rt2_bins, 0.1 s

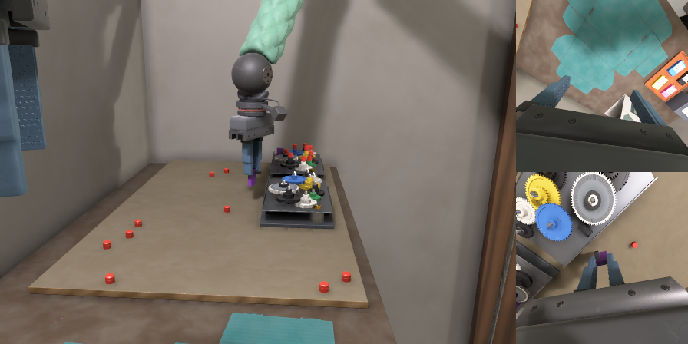R 366 -634 895, 0 0 -100, 82 58 0, 19. L 739 -13 1094, 0 0 -100, 0 100 0, 110. Base. Camera 693 297 1153, -33 -91 -26, -94 34 0

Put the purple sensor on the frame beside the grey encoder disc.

0 124 131 130 128 128 113 255 128 128 128 128 128 128 0 128 128 128
